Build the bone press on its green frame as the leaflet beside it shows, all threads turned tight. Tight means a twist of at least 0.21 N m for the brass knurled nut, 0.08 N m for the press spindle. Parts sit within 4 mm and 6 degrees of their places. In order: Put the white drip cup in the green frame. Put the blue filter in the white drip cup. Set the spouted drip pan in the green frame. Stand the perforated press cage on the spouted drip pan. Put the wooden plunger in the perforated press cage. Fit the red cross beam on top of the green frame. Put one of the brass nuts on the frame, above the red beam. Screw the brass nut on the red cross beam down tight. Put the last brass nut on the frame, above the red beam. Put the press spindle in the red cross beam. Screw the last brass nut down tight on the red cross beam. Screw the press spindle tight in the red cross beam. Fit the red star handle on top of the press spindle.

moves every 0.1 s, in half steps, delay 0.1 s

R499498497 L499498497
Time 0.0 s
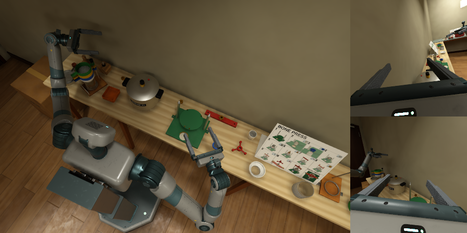C563 R541748359466507594593513533128e557819258 L399737494600507501500514401128e329796437

R499494497 L499494497
R499484497e500484500 L499482497e502484501
R499468497e500470500 L499466497e502468501
R499452497e502452501 L499450497e502452501
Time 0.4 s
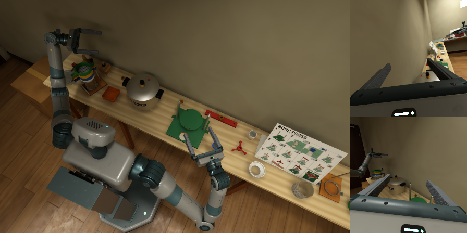C563 R541746360466507594593513533128e557817258 L399734494600507501500514401128e329793437

R499438497e508440502 L499438497e501442503
R499434497e508436502 L499434497e501438503
R499434497e506436501 L499434497e501438503
R499438497e504438500 L499438497e501440503
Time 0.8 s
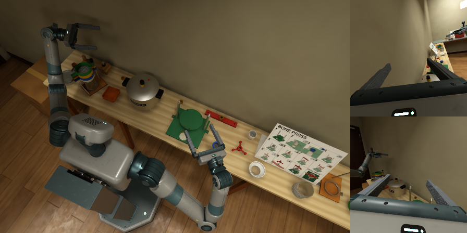C563 R541736359466507594593513533128e558807259 L399724494600507501500514401128e329784438

R499442497e503442499 L499442497e502444501
R499444497e500446500 L499444497e502446501
R499446497e499446502 L499444497e502446501
R499446497e497448501 L499446497e502446501
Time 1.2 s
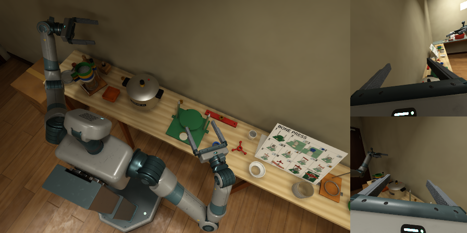C563 R541727359466507594593513533128e558798259 L399715494600507501500514401128e329774438

R499444497e500446500 L499444497e502446501
R499448497e497448501 L499448497e501448498
R499458497e489456499 L499456497e500454496
R499474497
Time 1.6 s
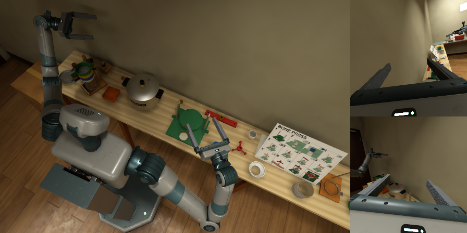C563 R541718359466507594593513533128e558789259 L399707494600507501500514401128e328766438

hold
hold
hold
hold
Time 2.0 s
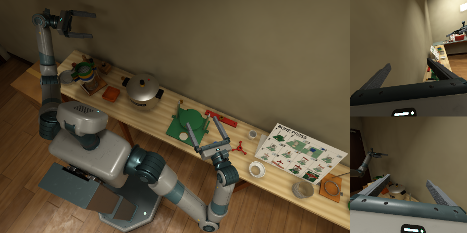C563 R541717359466507594593513533128e557788258 L399706494600507501500514401128e328764437

L499494497
L500490496501500498500
L503484495504500495500e500498500
L507478495506500492500e498500499
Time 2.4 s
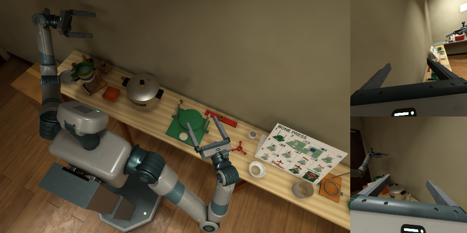C563 R541717359466507594593513533128e557788258 L399704494600506501500515401128e328764437

L511470492508500488500e495498497
L512460490510500485500e495498497
L513450486511500481500e493498496
L516442486513500478500e491498496
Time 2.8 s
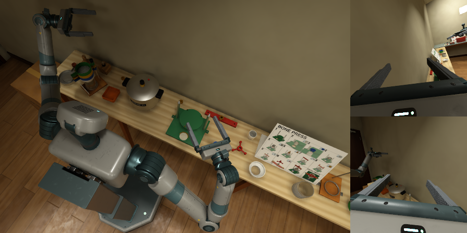C563 R541717359466507594593513533128e556788258 L401699493600499501501520402128e327764437

L517436484514500476500e491498496
L517430484514498471500e489500495
L515424483513498469500e487498494
L511420481512496466500e486498493
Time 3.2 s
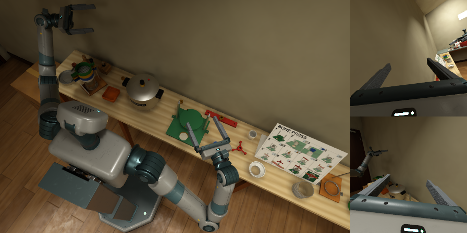C563 R541717359466507594593513533128e556788258 L404688490599484501506527404128e325763436

L509416482511496463500e484496492
L506414483509494462500e484498492
L503416488506492461500e484496492
L499418493504490460500e482496491
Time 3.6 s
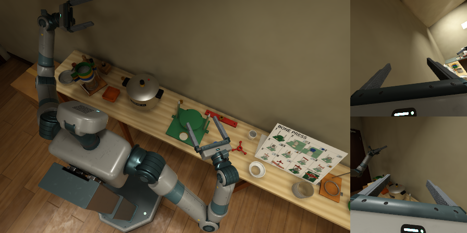C563 R541717359466507594593513533128e557788258 L406674488593464503514530406128e322762434

L496422498500488460500e482496491
L492428507495486460500e480494490
L489438514490482462500e481496489
L487450527484480463500e481496489
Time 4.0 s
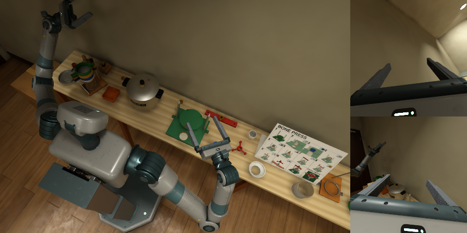C563 R541717359466507594593513533128e557788258 L405662489582444510528524407128e318761432

L486466538481478466500e479496488
L486482547475474470500e479496488
R498498499 L485500557469472476500e479494488
L486520565465470481500e479492488
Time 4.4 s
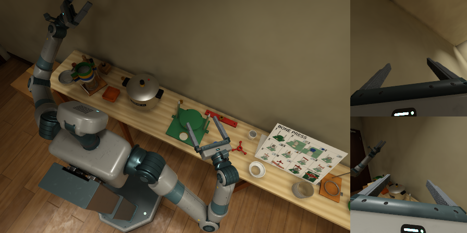C563 R541717359466507594593513533128e557788258 L403658496569433529543506410128e315760430

L488540570460468485500
L493566574457468492500
L495586573453466500500e478490487
L494606571450466507500e478490487
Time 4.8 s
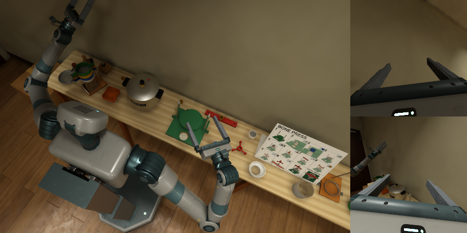C563 R541717360466507594593513533128e557788258 L402667509557439555558483421128e311759428

L495624564447468512500e478488487
L498644555447468518500e478488487
L497656543446470525500e478488487
L492666530448472530500e478486487
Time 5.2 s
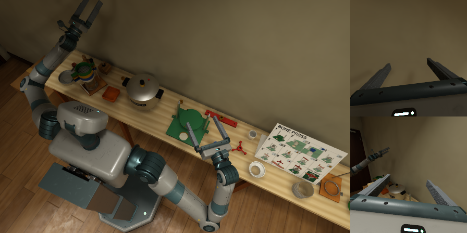C563 R541717360466507594593513533128e557788258 L401689519549464579573468440128e308758426

L488672516448476533500e480490486
L486674502448478537500e479488488
L481672489448482537500e483488489
L478666476450484538500e485486490
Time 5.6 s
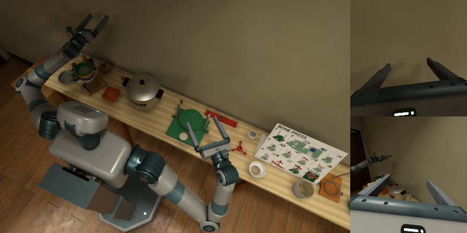C563 R541717360466507594593513533128e557788258 L399718520541497591586469460128e304756423

L474660467454486540500e486488491
L471646459457488539500e487486494
L467636453459492538500e490492493
L466620450463494535500e492492494
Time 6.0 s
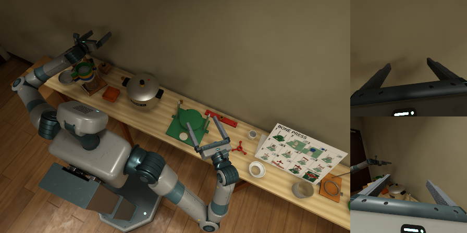C563 R541717360466507594593513533128e557788258 L395743515532528591594480473128e301755421

L467606448466496533500e492494494
L469590449470496530500e495494497
L471576455474496525500e496496498
L475562461479498521500e496496498
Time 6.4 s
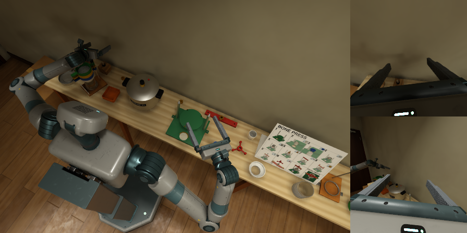C563 R541717360466507594593513533128e557788258 L390760507523548585597493478128e300754420

L478548467482500518500e498498499
L484534474487500514500e498498499
L490518484
L494508490
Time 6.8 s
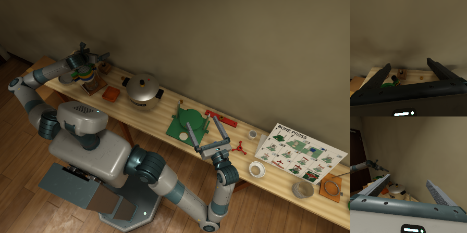C563 R541717360466507594593513533128e557787258 L387766503518557580598499478128e299753420

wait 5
L499496497
hold
hold
hold
hold
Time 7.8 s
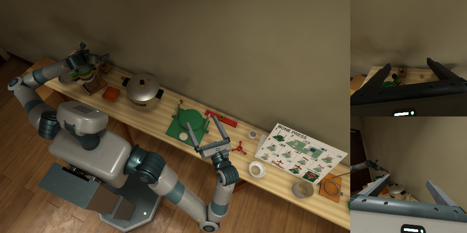C563 R541717360466507594593513533128e557788258 L387767502518557580598500478128e299753419

R496496498502498501500
R491490500504496502500
R483482503507490504500 L499498497
R473474505511486505500e508500511
R464462505515480510500e510498512
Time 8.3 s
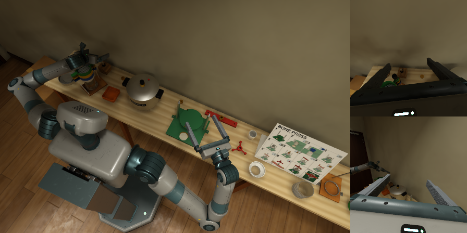C563 R538715360461504592592513538128e557788260 L387767502518557580598500478128e299753419

R457452506521476512500e511498514
R454440504525472517500e513500524
R454428504528470520500e517500528
R457418501530468526500e519498534
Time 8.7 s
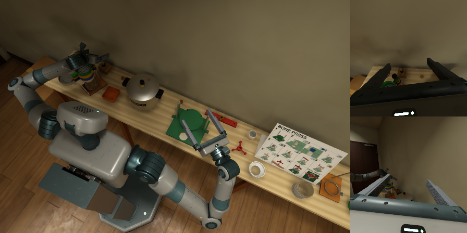C563 R531706361448489585584515553128e560787263 L387767502518557580598500478128e299753419

R464410500531466533500e522498537
R476404499533466538500e521498539
R490400502531468546500e522496542
R507398508528472552500e523494544
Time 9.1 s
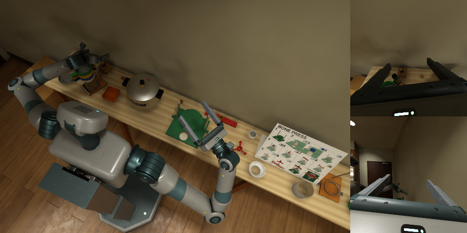C563 R526691362438464570568520571128e563786269 L387767502518557580598500479128e299753420

R528402520523474558500e524494547
R549410537516478563500e526492548
R568424557510484567500e525490550
R580444582499490571500e526488548
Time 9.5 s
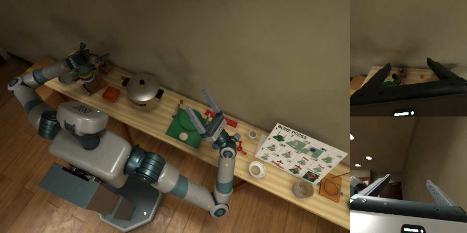C563 R533676367447437556548532582128e568785277 L387767502518557580598500479128e299753419

R592470607485494571500e526486548
R593502632473498569500e526482548
R589538655460502567500
R574576672448504561500e525478544
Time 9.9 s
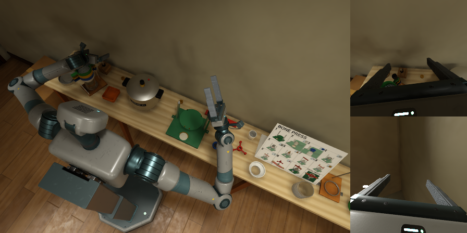C563 R548674388472427563529556578128e572782285 L387767502518557580598500479128e299753419

R556608677438508550500e526472542
R539630670433520527500e530466539
R535640653433534501500e531458537
R535642628434544477500e533452534
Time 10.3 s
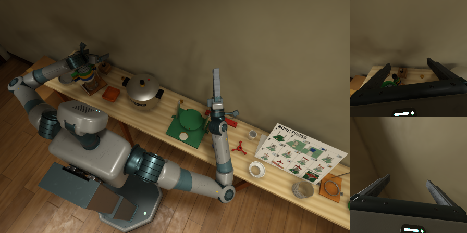C563 R556692416493449586520583551128e576778292 L387767502518557580598500479128e299753419

R540642604433546460500e534448530
R542644583431544451500e533446527
R544646561429540445500e532444525
R544646542428534443500e529446523
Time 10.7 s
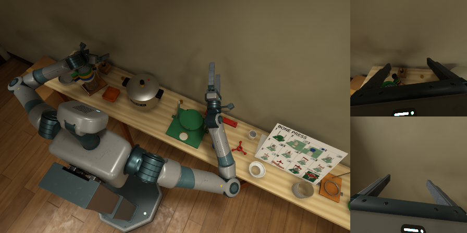C563 R563716432509485598550586509128e581770297 L387767502518557580598500479128e299753419

R546644520428528443500e524450519
R547638503429522445500e521454517
R548628488430516448500e520458514
R545618475432512451500e518462513
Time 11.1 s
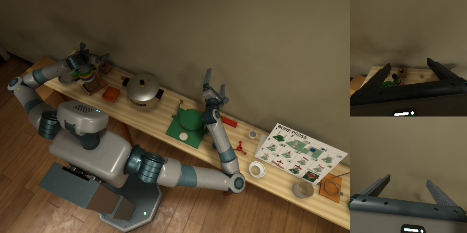C563 R571740435523519595573562470128e584763299 L387767502518557580598500479128e299753419

R543606466437508456500e514464511
R542594460441506460500e512466512
R539582457446504465500e509472509
R534570457451502469500
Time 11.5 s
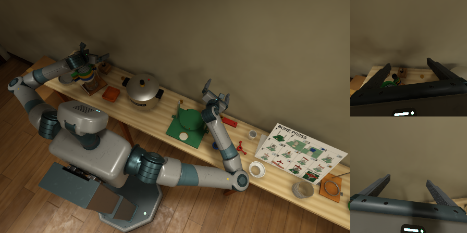C563 R578756429535543583582529451128e587757300 L387767502518557580598500478128e299753419

R529558459458502473500
R526544461464502478500
R518534467472500484500
R513522473478500489500
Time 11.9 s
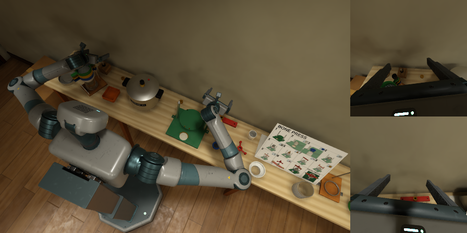C563 R583765423542554572584506447128e588754301 L387767502518557580598500478128e299753419

R509514482487500494500
hold
hold
hold
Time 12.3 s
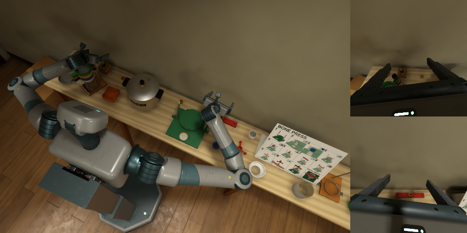C563 R584767421544557569584500446128e588753301 L387767502518557580598500478128e299753419

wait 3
R497496496
hold
R497496496
hold
hold
R525520485501506498496
R555546474501514498490
